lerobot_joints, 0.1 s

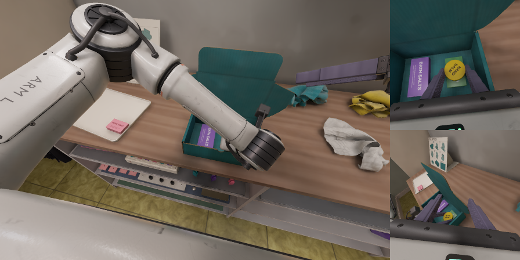R joints 108 75 -96 108 -53 49 -6, 512 -199 263, 42 73 -54, 62 -67 -42, 74. L joints 100 -6 -114 103 -123 78 118, 455 -78 35, 62 -1 -79, -2 -100 0, 56. Torso joints 360. Base. Head 11 52. Camera 144 15 462, 61 12 -78, 20 -98 0
{"right_j1.pos": 107.7, "right_j2.pos": 74.8, "right_j3.pos": -96.0, "right_j4.pos": 108.3, "right_j5.pos": -52.5, "right_j6.pos": 48.6, "right_j7.pos": -5.7, "right_grip.pos": 58, "left_j1.pos": 100.1, "left_j2.pos": -6.2, "left_j3.pos": -113.8, "left_j4.pos": 103.3, "left_j5.pos": -122.5, "left_j6.pos": 78.2, "left_j7.pos": 117.9, "left_grip.pos": 44, "t1.pos": 359.9, "forward.pos": 0.0, "left.pos": 0.0, "turn_left.pos": 0.0, "pan.pos": 11.5, "tilt.pos": 51.7}

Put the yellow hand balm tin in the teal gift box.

{"right_j1.pos": 107.6, "right_j2.pos": 74.7, "right_j3.pos": -96.0, "right_j4.pos": 108.2, "right_j5.pos": -52.5, "right_j6.pos": 48.6, "right_j7.pos": -5.8, "right_grip.pos": 58, "left_j1.pos": 100.0, "left_j2.pos": -6.2, "left_j3.pos": -113.9, "left_j4.pos": 103.2, "left_j5.pos": -122.6, "left_j6.pos": 77.9, "left_j7.pos": 117.8, "left_grip.pos": 52, "t1.pos": 359.9, "forward.pos": 0.1, "left.pos": 0.0, "turn_left.pos": 0.0, "pan.pos": 11.6, "tilt.pos": 51.5}
